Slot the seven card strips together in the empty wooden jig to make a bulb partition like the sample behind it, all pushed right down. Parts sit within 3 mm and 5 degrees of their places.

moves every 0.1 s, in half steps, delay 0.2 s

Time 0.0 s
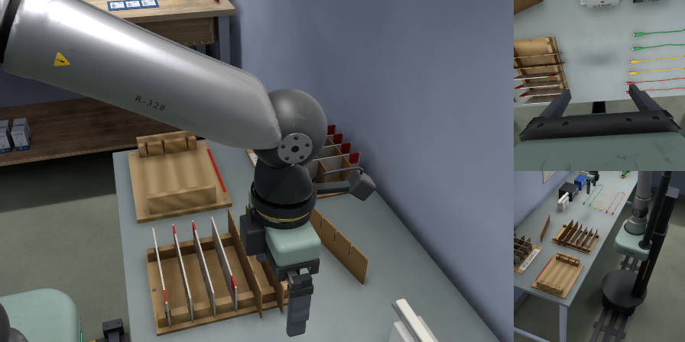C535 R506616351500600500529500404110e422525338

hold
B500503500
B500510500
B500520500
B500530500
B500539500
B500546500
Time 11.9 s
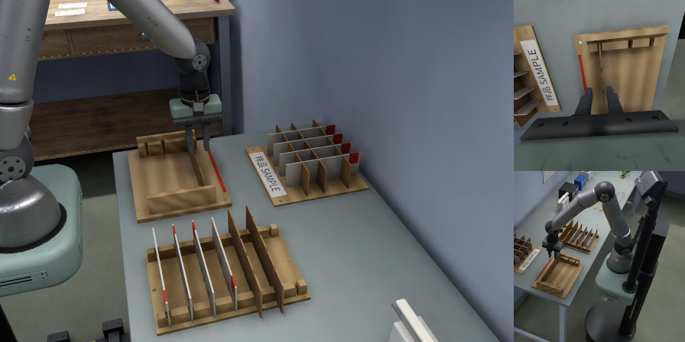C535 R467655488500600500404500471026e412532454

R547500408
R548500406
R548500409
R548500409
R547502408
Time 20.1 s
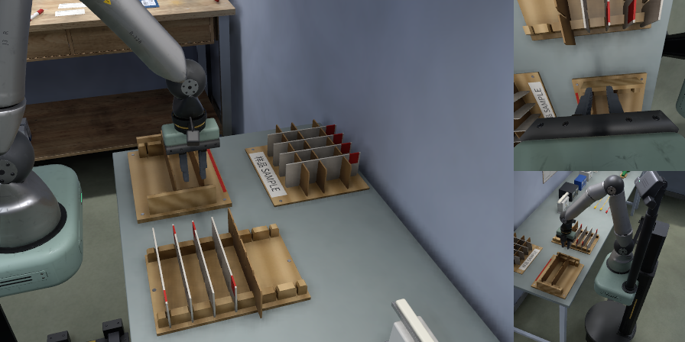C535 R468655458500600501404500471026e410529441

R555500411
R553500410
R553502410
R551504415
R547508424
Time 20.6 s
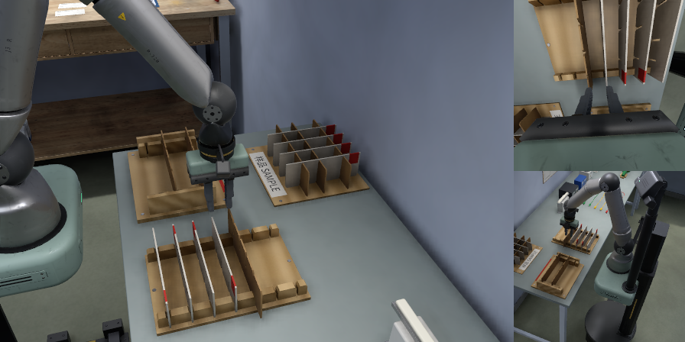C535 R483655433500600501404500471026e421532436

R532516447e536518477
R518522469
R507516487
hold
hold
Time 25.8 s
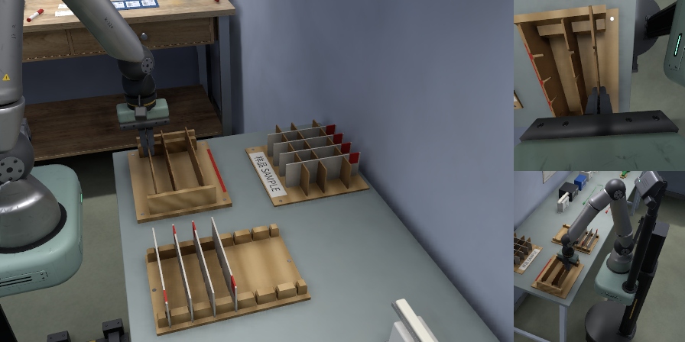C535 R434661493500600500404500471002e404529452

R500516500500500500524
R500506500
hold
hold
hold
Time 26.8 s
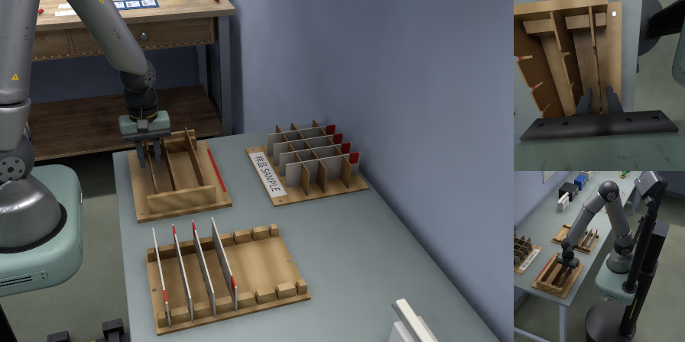C535 R434663493500600500404500471026e403529451

R547472422
R551492412
R555500408500500500500
R557500406
R555500408
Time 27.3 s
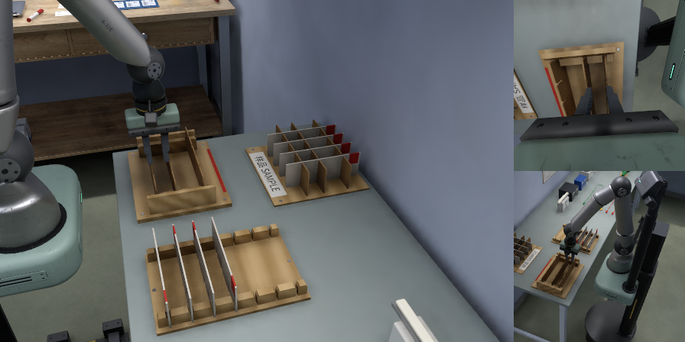C535 R446655475500600500404500471026e399526440

R555500408
R557500406
R557500406
R555502408
R555500408
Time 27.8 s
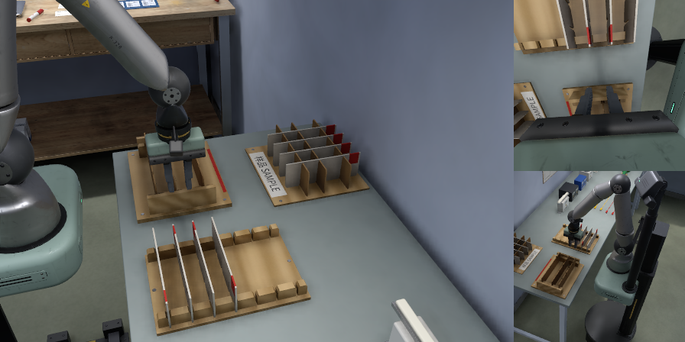C535 R462655449500600500404500471026e405527436

R555500408
R555500408
R554504412
R548508420
R532516444
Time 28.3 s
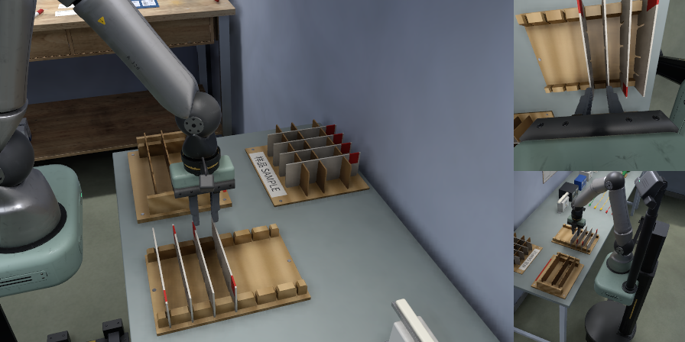C535 R477655423500600500404500471026e418531431

R518522469500500500500e531514481
R507516487
hold
R501500501
hold
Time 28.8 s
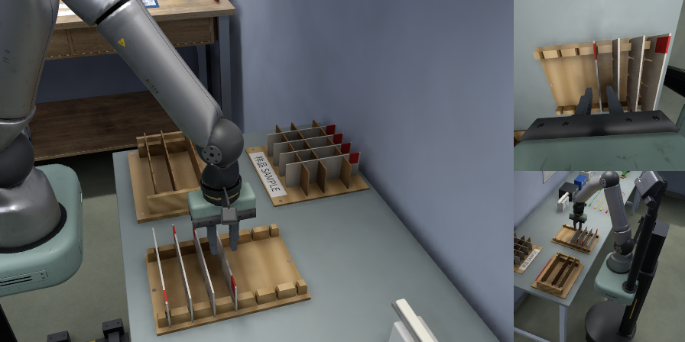C535 R484659412500600500404500471026e425534427

R500504500
R500520500
R503536500
R503540500
R500532500
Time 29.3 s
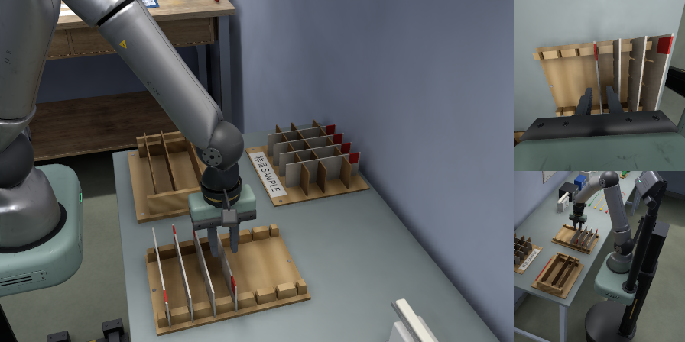C535 R484662412500600500404500471026e428535427

R500518500
R500506500
hold
R500500500500500500474
hold
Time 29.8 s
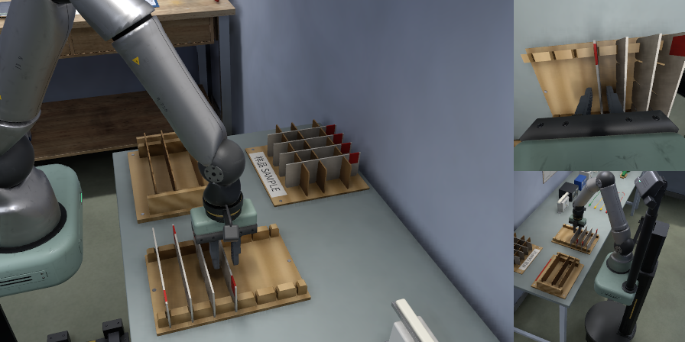C535 R484668412500600500404500471026e431537426

hold
hold
hold
hold
R500476500
R501450501
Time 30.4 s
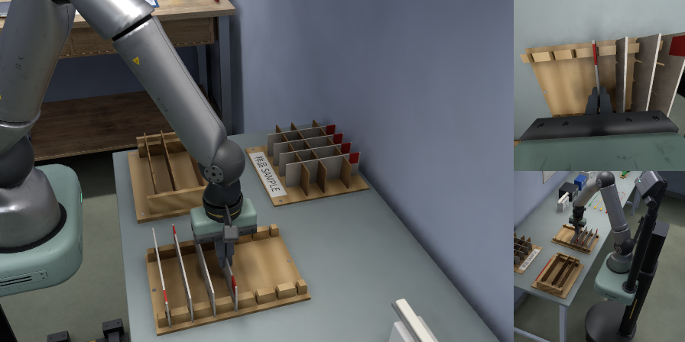C535 R484668412499600500404500471002e431537426

R498424507500498497500
R495412515499494499500
R484422538500482500500
R478442563501472501500
R472468577501466501500
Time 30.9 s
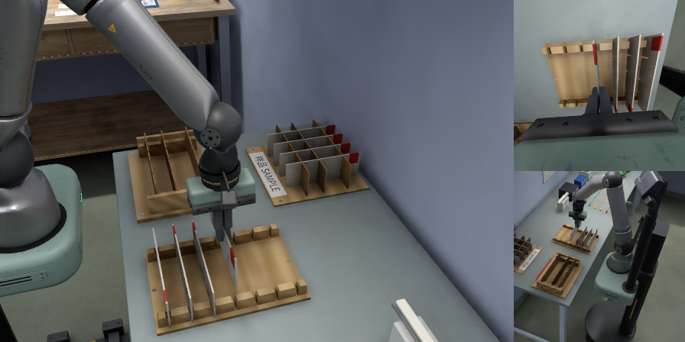C535 R483648417501600500406501465002e416530429

R470488581500464500500
R472498583500464500500
R470500584500464500500
R470500584501464501500
R470502581501464501500
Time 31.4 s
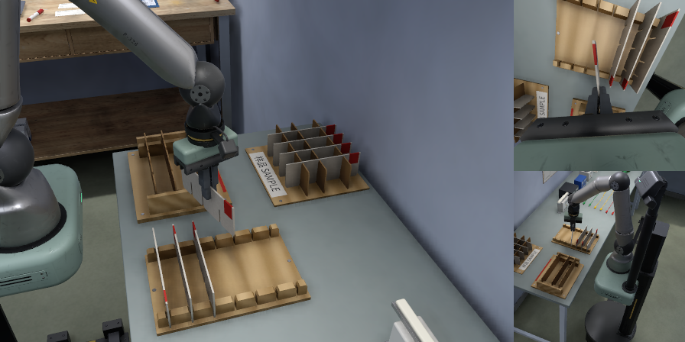C535 R475644439501600500424500435002e405527433

R470500581500464500500
R469500583500466500500
R469500583501466501500
R472500583501464501500
R472500583500464500500
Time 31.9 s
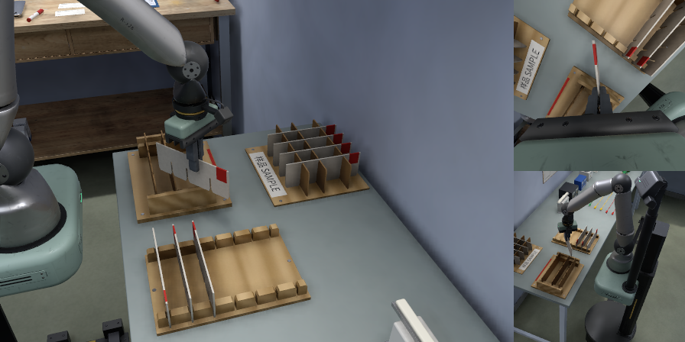C535 R466644462500600500450500414002e402526437

R472500583500464500500
R470500581501464501500
R469500583501464501500
R472500583500464500500
R472500583500464500500
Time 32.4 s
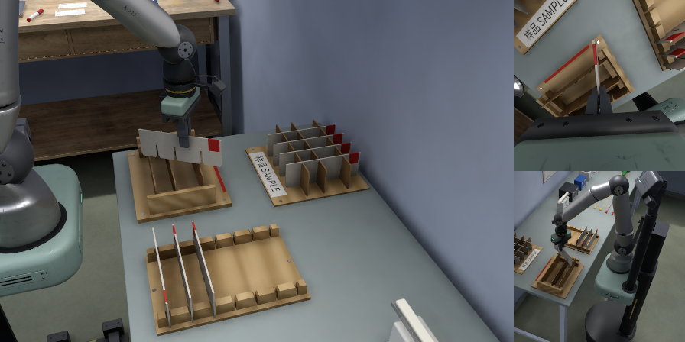C535 R457644485500600500483500402002e403527442

R472498583503464500500
R470500581503464500500
R472502577500466500500
R475506572500470500500
R481512555500478500500
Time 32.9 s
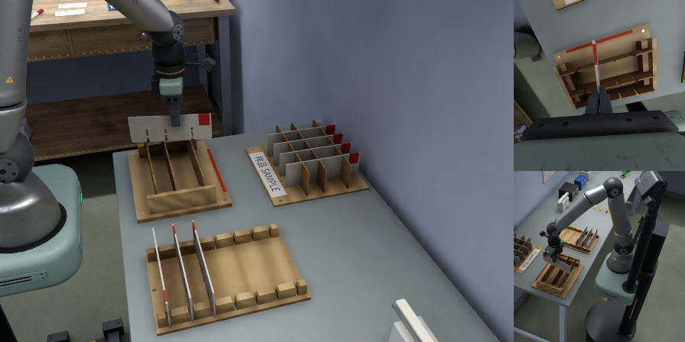C535 R449644507500600500517500401002e408529450

R488518531500486500500
R494512514
R499504504
hold
hold
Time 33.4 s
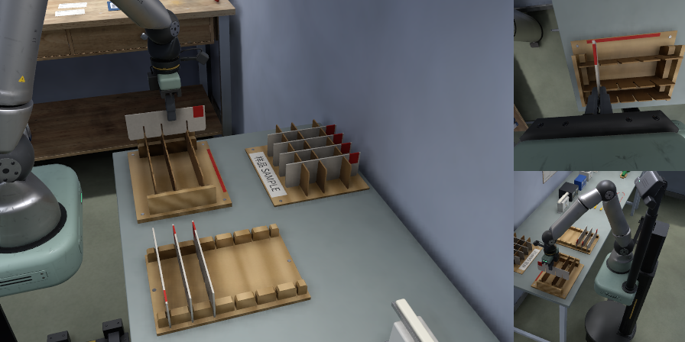C535 R446647516500600500529500404002e411531455

R503514497
R503528497
R501534499
R500536500
R500542500
R500548500
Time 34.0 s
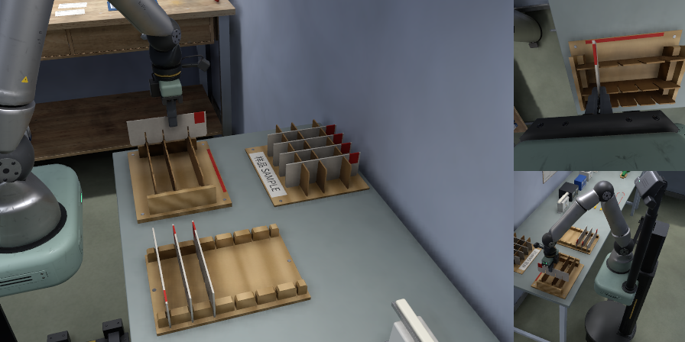C535 R446653515500600500529500404002e415534458

R500550500
R500546500
R500532500e521514510
R500516500500500500524
hold
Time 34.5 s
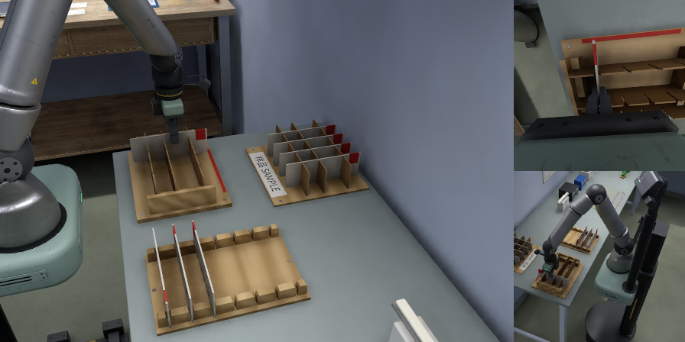C535 R446666515500600500529500404002e421538463

hold
hold
hold
hold
R500476500
R501452496500498500500
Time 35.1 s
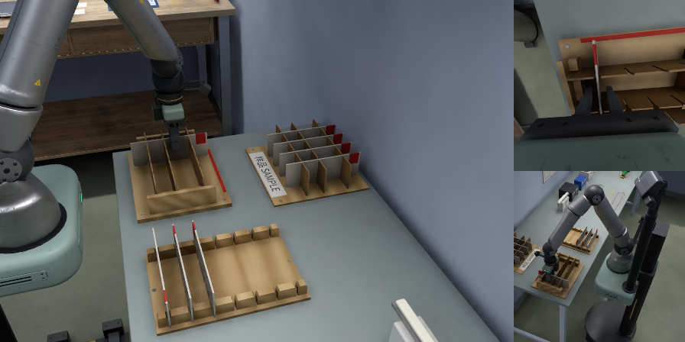C535 R446667515500600500529500404026e421539463

R508444473501488499500
R514450448500476500500
R517468428500468500500
R520490423500464500500
R521500418499464501500
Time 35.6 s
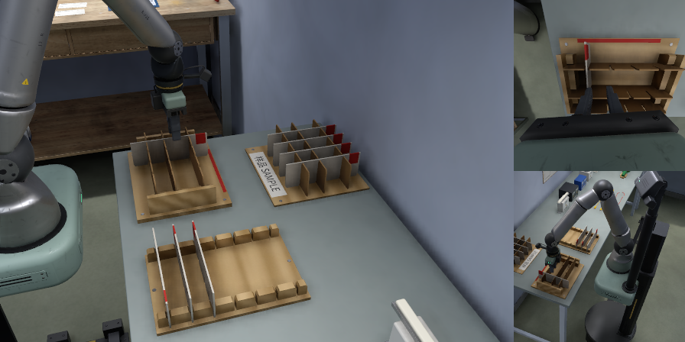C535 R449655505500600500544500410026e414532451

R520502417499462501500
R519500418500462500500
R521500418500462500500
R521500418500464500500
R521500418500464500500
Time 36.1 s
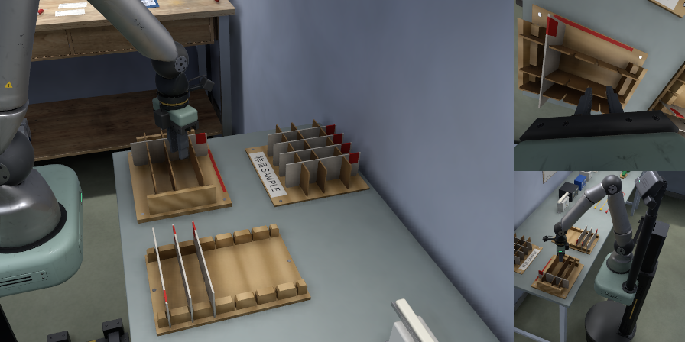C535 R455655482500600500573501431026e411529441

R520500417499462499500
R521500418499462499500
R521500418500462500500
R521500418500462500500
R521500418499462499500
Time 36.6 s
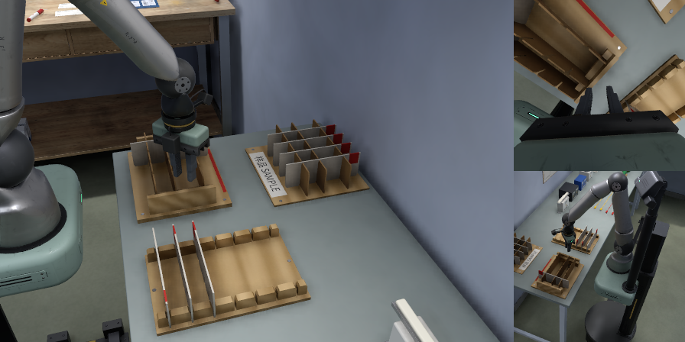C535 R461655460500600501592501461026e408527433

R520500417499462499500
R520500417500464500500
R521500418500464500500
R521500418499462499500
R520502420499462499500
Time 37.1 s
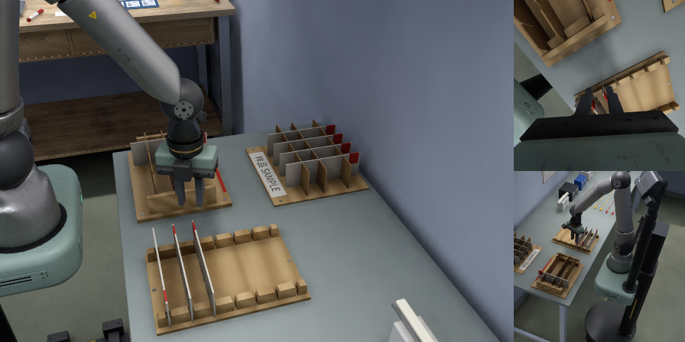C535 R467655437500600501600500496026e408528426

R520504423500464500500
R518508430500468500500
R511516448499476499500
R508522470499486499500
R504516487
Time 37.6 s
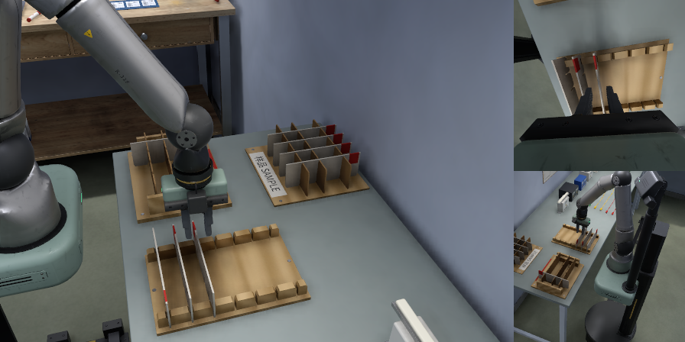C535 R472657417500600501596500526026e413530419

hold
hold
hold
R500520500499500501500
R500538500
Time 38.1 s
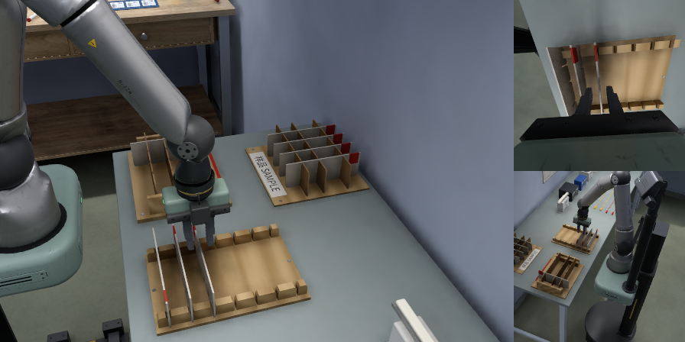C535 R473659416500600500596499529026e414530417

R503542500
R500534500
R500518500
hold
R500500500
